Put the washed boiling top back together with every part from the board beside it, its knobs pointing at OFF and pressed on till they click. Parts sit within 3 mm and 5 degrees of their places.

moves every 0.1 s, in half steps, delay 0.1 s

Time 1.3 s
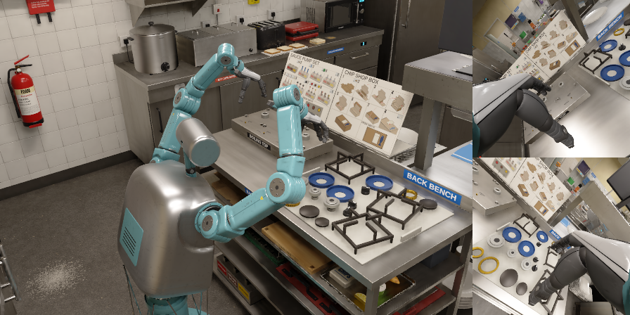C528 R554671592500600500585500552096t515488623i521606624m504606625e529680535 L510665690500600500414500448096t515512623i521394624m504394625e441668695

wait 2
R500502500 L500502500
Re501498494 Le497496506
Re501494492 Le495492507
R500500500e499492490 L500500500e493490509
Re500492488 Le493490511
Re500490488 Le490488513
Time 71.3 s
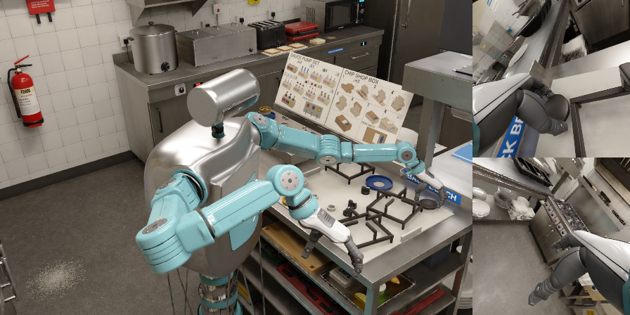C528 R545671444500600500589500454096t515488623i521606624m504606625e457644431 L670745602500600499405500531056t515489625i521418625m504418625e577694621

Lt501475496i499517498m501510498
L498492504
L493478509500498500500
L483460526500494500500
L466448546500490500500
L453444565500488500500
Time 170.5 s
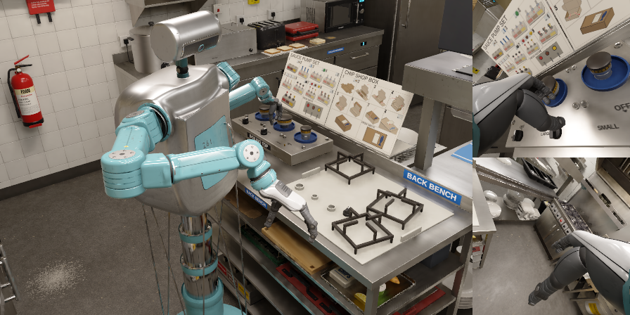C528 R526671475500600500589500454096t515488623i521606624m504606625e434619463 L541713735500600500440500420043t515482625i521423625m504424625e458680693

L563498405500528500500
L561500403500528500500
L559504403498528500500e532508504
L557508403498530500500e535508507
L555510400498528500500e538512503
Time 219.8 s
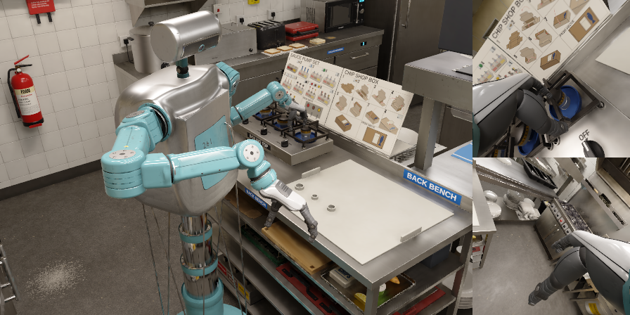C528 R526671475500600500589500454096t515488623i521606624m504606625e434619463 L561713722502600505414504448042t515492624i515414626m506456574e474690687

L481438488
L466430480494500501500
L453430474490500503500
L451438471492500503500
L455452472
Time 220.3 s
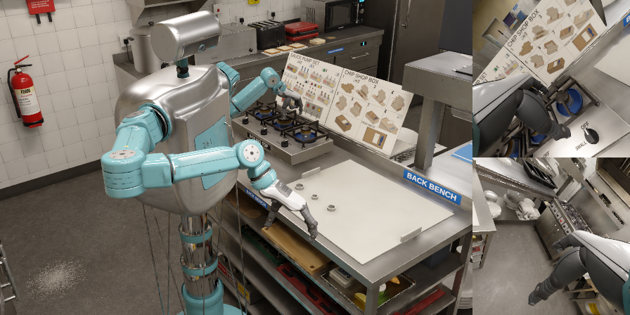C528 R526671475500600500589500454096t515488623i521606624m504606625e434619463 L553696717501600501414502448054t515500625i515406626m506456574e473687691

L465470477
L476484483
L487494492
hold
hold
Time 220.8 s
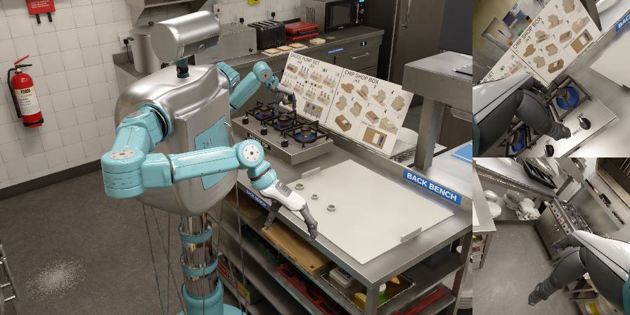C528 R526671475500600500589500454096t515488623i521606624m504606625e434619463 L547690713501600500415501448055t515501625i515406626m506456574e469686691

L500500500
hold
hold
hold
hold
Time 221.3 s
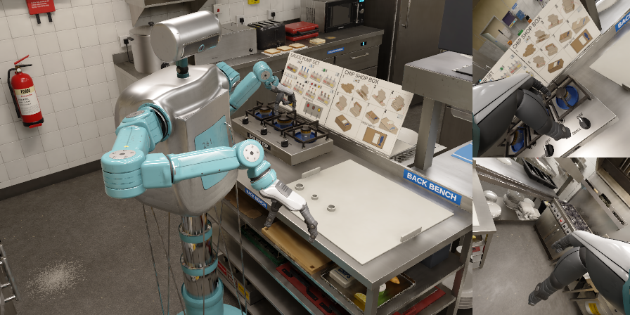C528 R526671475500600500589500454096t515488623i521606624m504606625e434619463 L546690713500600500414500448055t515501625i515406626m506456574e469686691

hold
hold
hold
hold
hold
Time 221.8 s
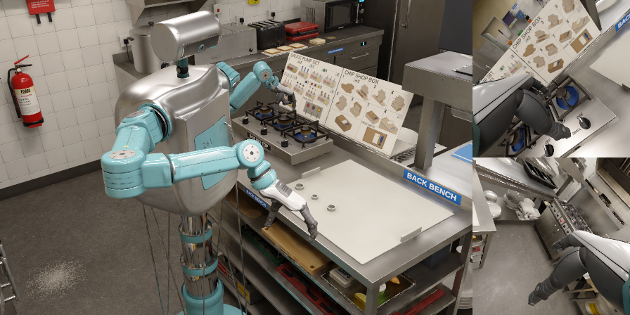C528 R526671475500600500589500454096t515488623i521606624m504606625e434619463 L546690713500600500414500448055t515501625i515406626m506456574e469686691

done
